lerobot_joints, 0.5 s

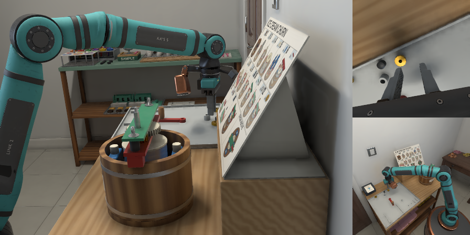R joints -51 18 86 0 76 -135, 552 598 872, 0 -1 -100, 11 -99 1, 33. Camera 930 -628 1284, -37 87 -32, 93 37 -7
{"j1.pos": -50.7, "j2.pos": 18.2, "j3.pos": 86.0, "j4.pos": -0.2, "j5.pos": 75.9, "j6.pos": -135.3, "grip.pos": 30}

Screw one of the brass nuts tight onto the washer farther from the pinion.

{"j1.pos": -51.6, "j2.pos": 20.4, "j3.pos": 84.3, "j4.pos": 0.1, "j5.pos": 75.0, "j6.pos": -134.9, "grip.pos": 30}
